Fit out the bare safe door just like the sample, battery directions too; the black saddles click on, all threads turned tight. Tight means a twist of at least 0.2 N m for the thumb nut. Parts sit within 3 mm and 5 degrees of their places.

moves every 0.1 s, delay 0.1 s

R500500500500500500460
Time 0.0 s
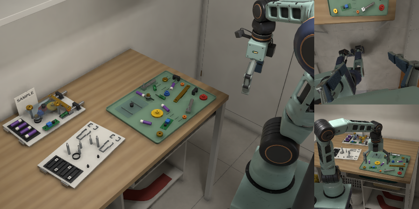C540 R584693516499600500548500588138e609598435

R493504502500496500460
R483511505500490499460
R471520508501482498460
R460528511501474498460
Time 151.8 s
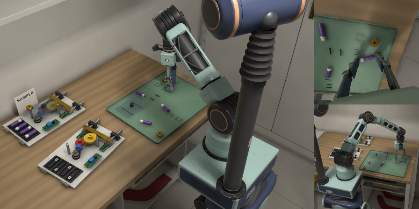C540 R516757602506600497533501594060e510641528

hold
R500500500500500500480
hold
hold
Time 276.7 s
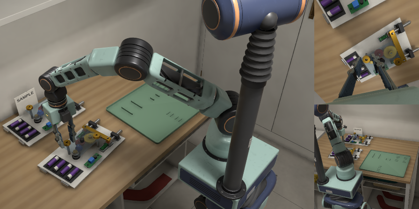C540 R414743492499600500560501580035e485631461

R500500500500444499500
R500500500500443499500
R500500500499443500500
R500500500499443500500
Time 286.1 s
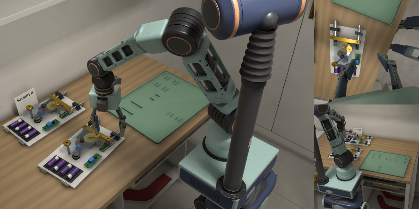C540 R456727488500600499599500485080e516607449

hold
hold
hold
hold
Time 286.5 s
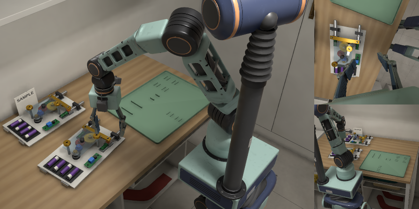C540 R456727488500600499599500485080e516607449

done
